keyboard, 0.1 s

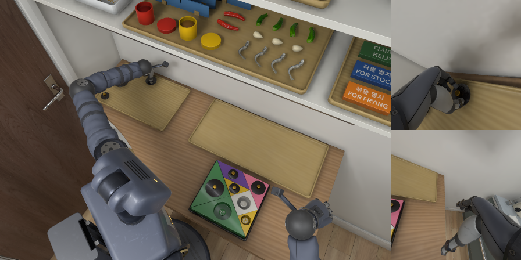R 316 966 249, 0 100 0, 84 0 55, 96, tips 15 -12 123, 21 106 124, 4 106 125, -13 107 122, -28 104 102. L -275 1191 1032, 0 100 0, 23 0 -97, 15, tips 15 -26 124, 15 -68 125, 7 -44 74, -10 -40 66, -21 -39 59. Base. Camera 2043, -3 86 51, 100 3 0

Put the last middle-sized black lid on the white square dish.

L> x4 thumb 0 -6 0 index 0 5 0
